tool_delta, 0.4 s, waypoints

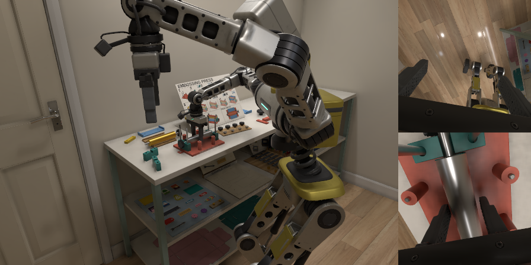R -35 575 1336, 0 100 0, -64 0 77, 46. L -108 180 591, 0 100 0, -8 0 100, 110. Base. Camera 622, -2 38 93, 100 5 0

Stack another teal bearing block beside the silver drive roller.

R511498393500500502500 L500500500 B500500500
